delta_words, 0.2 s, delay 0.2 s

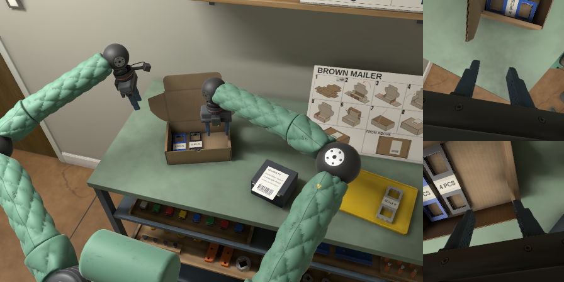R -50 1052 1041, 0 100 0, 100 0 -3, 59. L -348 939 1107, 14 99 -2, 3 -2 -100, 42. Base. Camera 2100, -5 73 69, 100 7 0

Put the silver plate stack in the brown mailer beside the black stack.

R right 95 up 1 near 45 cw 5 L left 1 tipaway 0 B500500500
